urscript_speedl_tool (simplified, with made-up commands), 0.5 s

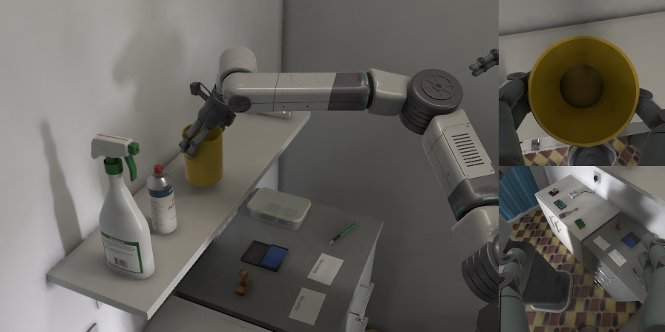R 581 498 1139, -72 60 -36, -45 1 89, 126, tips 0 -75 146, 12 74 147, -12 74 147. L -114 623 1073, -38 88 28, 60 0 80, 86, tips 0 54 145, 12 -49 146, -12 -49 146. Camera 753, 0 54 84, 100 1 0

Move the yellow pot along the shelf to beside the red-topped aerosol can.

right: speedl(in_tool([0.001, 0.000, 0.001, 0.00, 0.00, 0.00]), a=5)
right: rq_move(0)
right: set_thumb([0.000, 0.000, 0.000])
right: set_index([0.000, 0.000, 0.000])
right: set_middle([0.000, 0.000, 0.000])
left: speedl(in_tool([-0.036, -0.070, 0.044, 0.00, 0.00, -0.01]), a=5)
left: rq_move(111)
left: set_thumb([0.000, 0.000, 0.000])
left: set_index([0.000, 0.000, 0.000])
left: set_middle([0.000, 0.000, 0.000])
